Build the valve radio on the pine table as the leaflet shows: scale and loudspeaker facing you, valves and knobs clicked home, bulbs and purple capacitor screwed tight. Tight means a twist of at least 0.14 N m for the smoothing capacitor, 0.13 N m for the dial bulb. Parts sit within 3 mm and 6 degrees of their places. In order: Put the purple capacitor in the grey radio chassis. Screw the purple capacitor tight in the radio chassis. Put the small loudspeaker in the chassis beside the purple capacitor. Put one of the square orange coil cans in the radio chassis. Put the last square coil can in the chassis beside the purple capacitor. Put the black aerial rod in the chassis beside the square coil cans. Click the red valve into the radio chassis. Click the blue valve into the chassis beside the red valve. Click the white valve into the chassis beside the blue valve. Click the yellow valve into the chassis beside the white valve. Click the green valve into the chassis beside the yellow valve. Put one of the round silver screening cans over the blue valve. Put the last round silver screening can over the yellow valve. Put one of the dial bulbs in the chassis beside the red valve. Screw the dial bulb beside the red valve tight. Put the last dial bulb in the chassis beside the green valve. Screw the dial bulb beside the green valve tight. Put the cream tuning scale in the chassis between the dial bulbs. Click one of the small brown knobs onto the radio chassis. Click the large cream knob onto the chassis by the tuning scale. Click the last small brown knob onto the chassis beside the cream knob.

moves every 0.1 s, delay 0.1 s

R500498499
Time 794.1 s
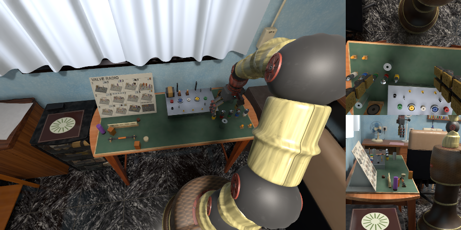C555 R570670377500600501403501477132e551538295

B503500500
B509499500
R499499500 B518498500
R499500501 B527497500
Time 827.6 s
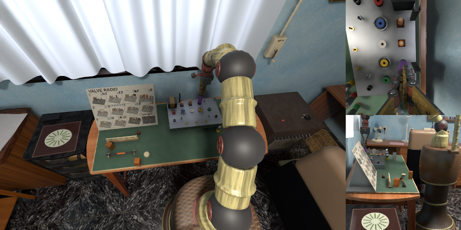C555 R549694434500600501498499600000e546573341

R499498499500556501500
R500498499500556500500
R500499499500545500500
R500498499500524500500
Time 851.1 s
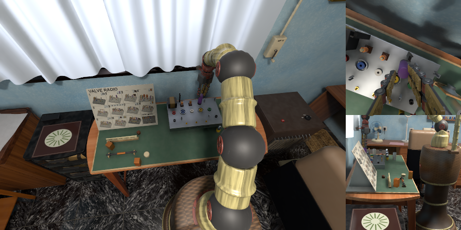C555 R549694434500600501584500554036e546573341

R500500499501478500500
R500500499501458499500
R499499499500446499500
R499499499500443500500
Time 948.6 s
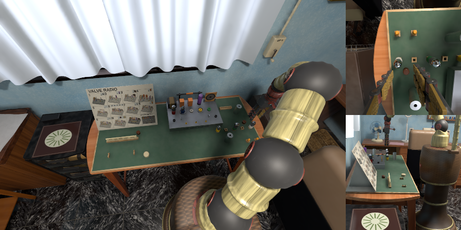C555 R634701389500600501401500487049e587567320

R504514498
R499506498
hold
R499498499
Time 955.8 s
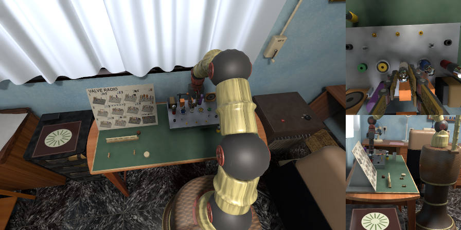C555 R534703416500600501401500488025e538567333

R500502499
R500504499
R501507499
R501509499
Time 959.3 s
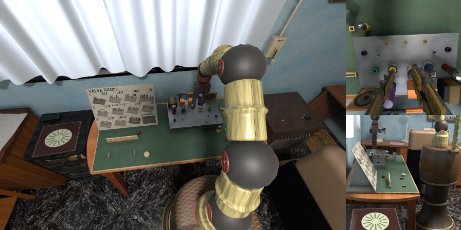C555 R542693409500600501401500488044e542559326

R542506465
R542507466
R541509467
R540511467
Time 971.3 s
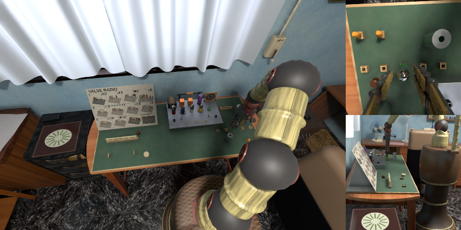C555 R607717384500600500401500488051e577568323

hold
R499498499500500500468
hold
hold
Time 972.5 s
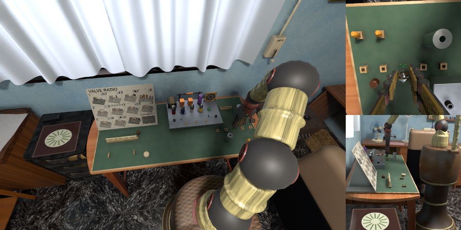C555 R607717384500600500401500488027e577568323

hold
R499491499
R499482499
R496472502
R491469505
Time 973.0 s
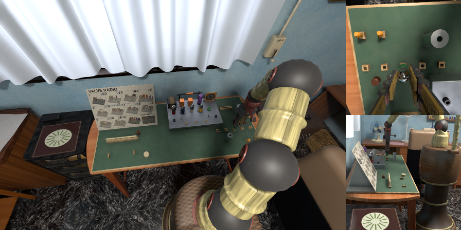C555 R607713384500600500401500488027e576567322

R482471513
R474477521
R466482528
R461485532
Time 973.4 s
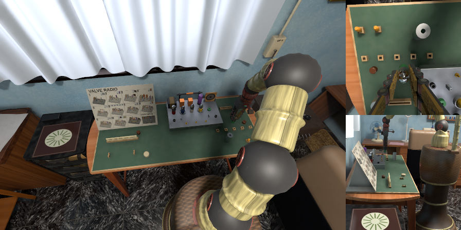C555 R599703391500600500401500488027e571562321

R458485534
R458485534
R458485533
R460486533
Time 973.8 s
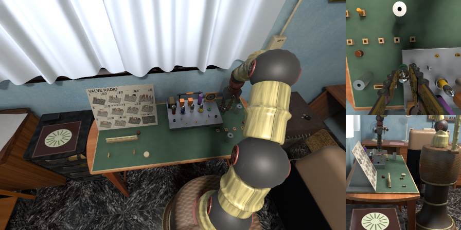C555 R583697405501600500401501488027e562562325

R463490529
R469495525
R477506517500500501500
R485514512
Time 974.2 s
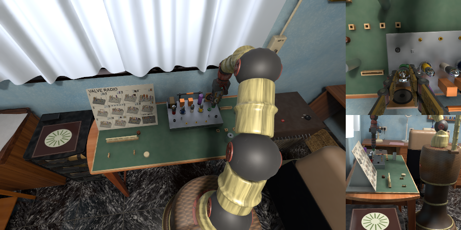C555 R569695417500600500401500488027e556565331

R492516505
R497513501
R499506499
hold
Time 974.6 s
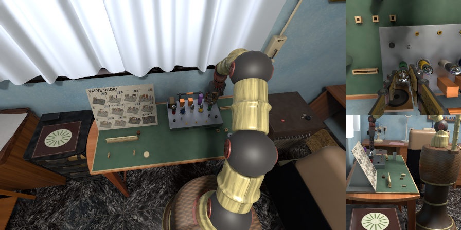C555 R566701419500600500401500488027e554569335

hold
R499500498
R500502499
R500503499
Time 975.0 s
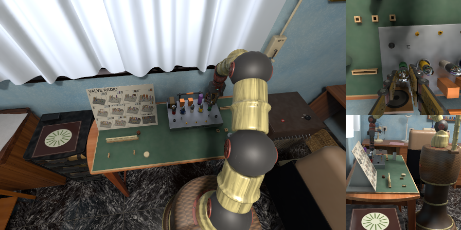C555 R566702419500600500401500488027e554570336

R500503499
R499504498
R499506498
R499508498
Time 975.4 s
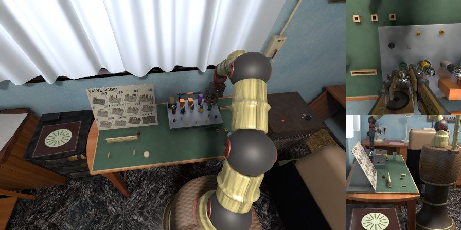C555 R566704420500600500401500488027e554571337

R499510498
R499512498
R499514498
R499513498
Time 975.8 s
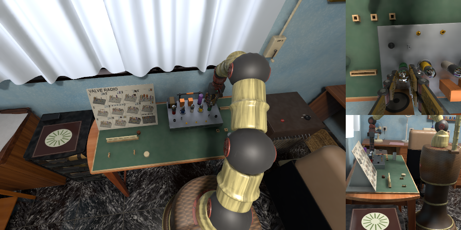C555 R566706421500600500401500488027e554572339

hold
hold
R499505498
R499501498
R499499498
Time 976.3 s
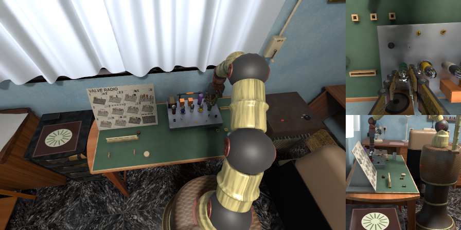C555 R566706421500600500401500488027e554573339

R499497498
hold
hold
R499497498500500500510
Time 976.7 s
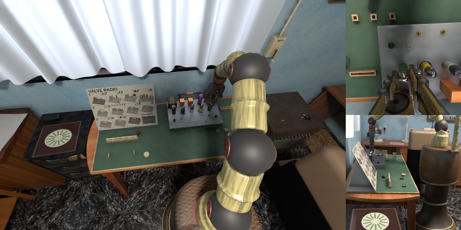C555 R566705419500600500401500488027e554572337

hold
hold
hold
hold
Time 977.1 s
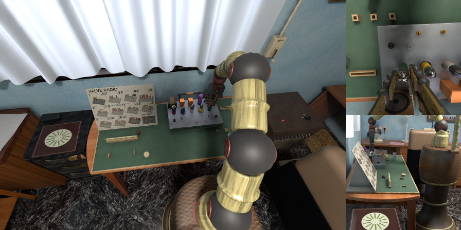C555 R566705419500600500401500488031e554572337

hold
hold
hold
R500484499
R500470498
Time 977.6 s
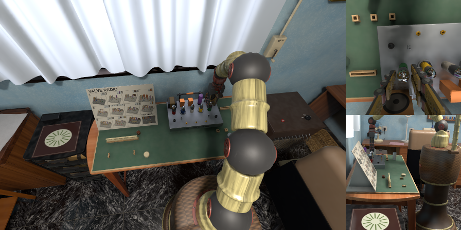C555 R566705419500600500401500488037e554572337

R502465493
R505474484500500500522
R511486473
R516495461
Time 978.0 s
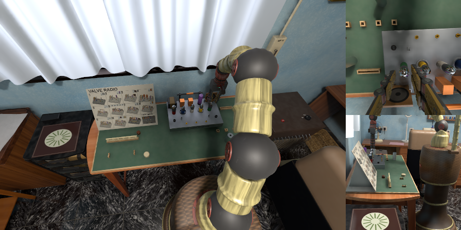C555 R567694416500600500401500488037e554565331

R520501452
R521503449
R522504448
R522504448
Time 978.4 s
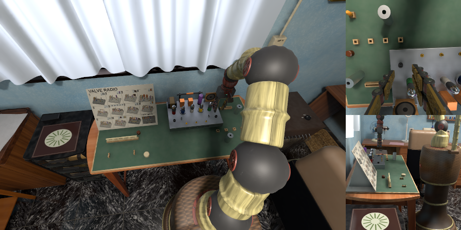C555 R575694399500600500401500488046e557557321

R521504448
R521505449
R520506451
R518508456
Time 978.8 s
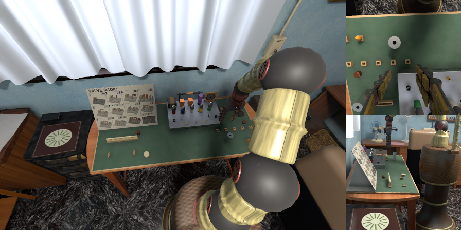C555 R584697379500600501401500488059e561552310

R513514466
R509519477
R504520487
R502514495
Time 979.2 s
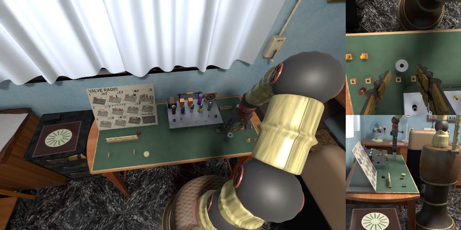C555 R590703365499600500401499488059e564551306

R500507498
hold
hold
hold
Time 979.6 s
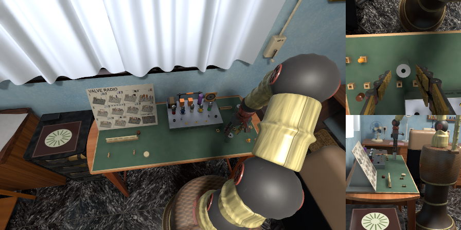C555 R591708363500600500401500488059e566553308

R499507499
R500516499
R500519498499500500500
R500514499
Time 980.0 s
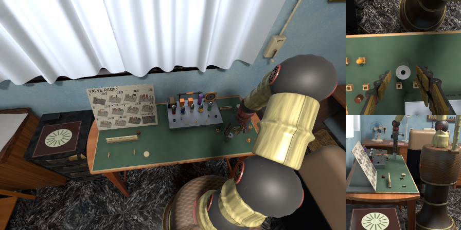C555 R591711364500600499401500488059e567555310

R499507498
hold
hold
R499498499501500500468
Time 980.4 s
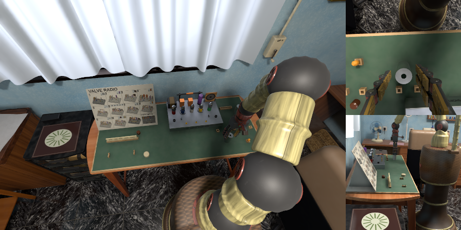C555 R591715363500600499401500488059e568558312

hold
hold
hold
hold
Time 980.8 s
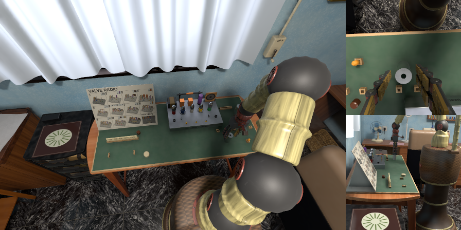C555 R591715363500600499401500488059e568558312

hold
hold
hold
hold
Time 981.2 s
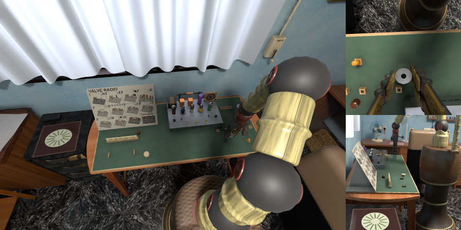C555 R591715363500600499401500488036e568558312

hold
hold
hold
R499490499
R497481500
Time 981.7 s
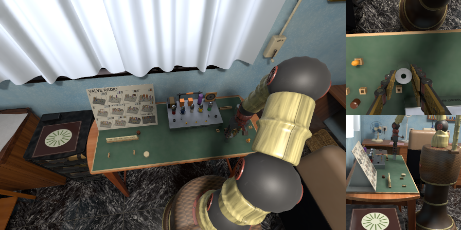C555 R591715363500600499401500488036e568558312

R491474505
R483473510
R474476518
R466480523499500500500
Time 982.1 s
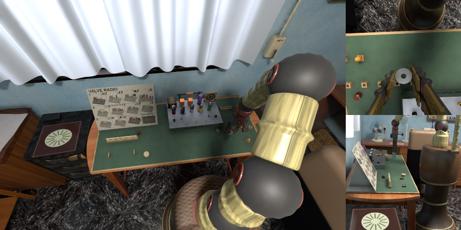C555 R587707366500600500401500488036e564553309

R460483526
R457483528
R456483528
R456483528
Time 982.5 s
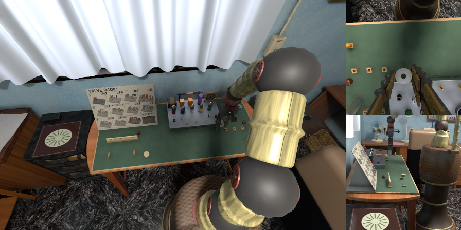C555 R572700376501600498401501488036e556551310

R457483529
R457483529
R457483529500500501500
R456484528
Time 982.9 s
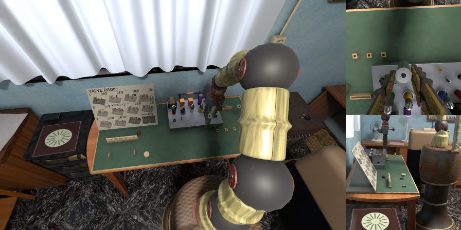C555 R554693388501600499401501488036e547551314

R456483529
R457483529
R458483529
R459484527
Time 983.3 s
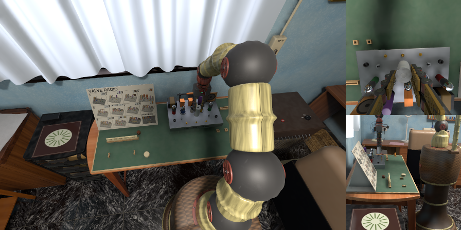C555 R537687400501600498401500488036e540553318

R462488525
R468494521500500501500
R477505515
R486516510
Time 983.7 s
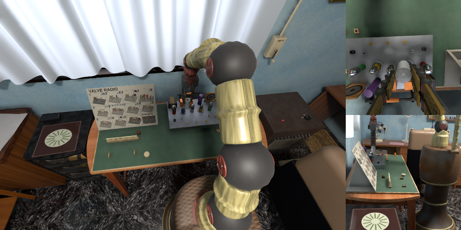C555 R521682411500600498401500488036e533557324

R494529503
R499535500
R502531498
R502521499
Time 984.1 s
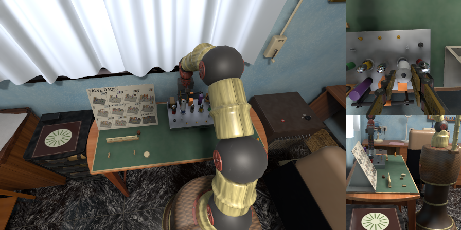C555 R517693413500600497401500488036e531563330

R502509499
hold
hold
hold
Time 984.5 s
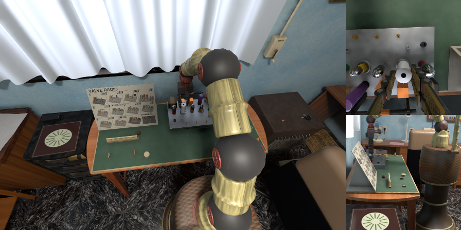C555 R517699413500600498401499488036e531566332

hold
hold
hold
R502499499
hold
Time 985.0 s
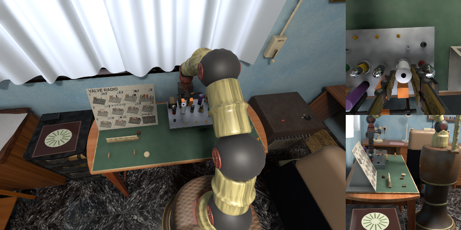C555 R517699413500600498401499488036e531566332

hold
hold
R499498499500500497500
R498497499501500494500
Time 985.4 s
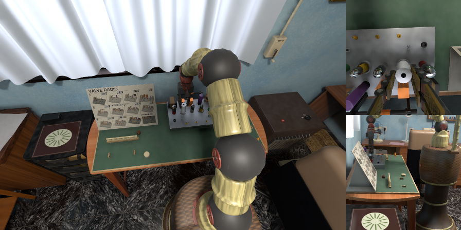C555 R517699413500600498401500488036e531566332

R497499499501500495500
R498501499
R499502499
R499500499
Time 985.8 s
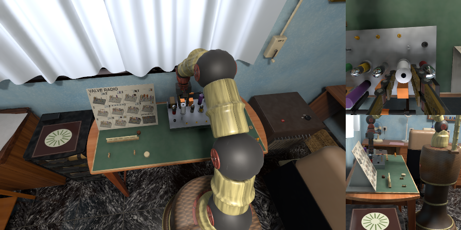C555 R517700413506600499401505488036e529566332

R501499499500500502500
R503499499500500504500
R504500499499500505500
R504502499499500504500
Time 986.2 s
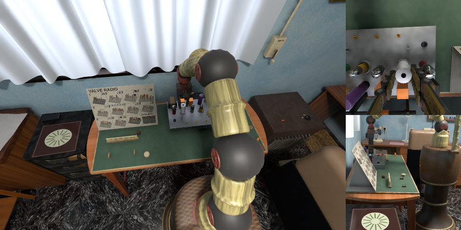C555 R517700413502600498401502488036e529566332

R503504500
R502505499
R501503499
hold
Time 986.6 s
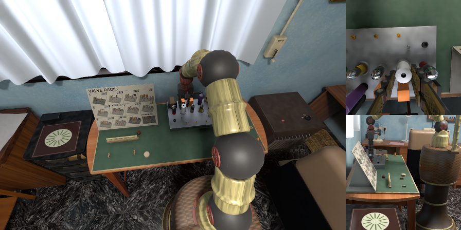C555 R517702413499600497401499488036e531568333

hold
R501500499500500500510
hold
hold
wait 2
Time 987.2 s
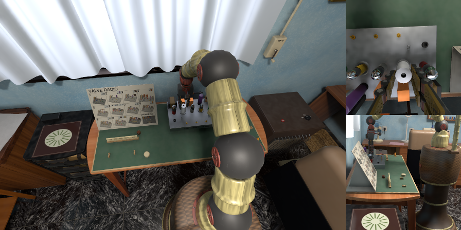C555 R517702414499600498401499488036e531568334

hold
hold
hold
hold
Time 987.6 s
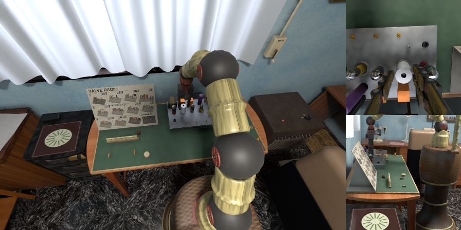C555 R517703413500600498401499488046e531568333

hold
R501490500
R501481499
R506475498
